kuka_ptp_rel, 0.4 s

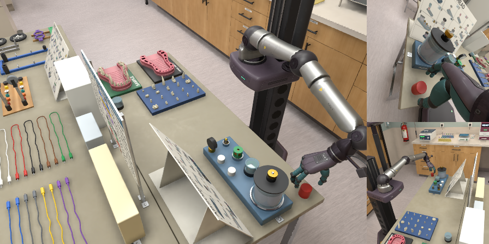R joints -89 81 -14 20 -21 90 108, 210 666 71, 0 -1 -100, 94 -35 0, 70, tips 15 5 124, 24 89 126, 6 90 125, -10 40 66, -21 39 60. Torso joints 677. Base. Camera 792 1080 923, -23 -70 -67, -94 35 -5

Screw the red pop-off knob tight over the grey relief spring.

PTP_REL {A1 0.02, A2 0.30, A3 -0.02, A4 -0.11, A5 0.04, A6 -0.16, A7 0.10}
GRIP(67.7)
SET_thumb({thumb_x 0.6, thumb_y 2.2, thumb_z -0.3})
SET_index({index_x 0.3, index_y -2.8, index_z 0.1})
SET_middle({middle_x 0.2, middle_y -2.9, middle_z 0.0})
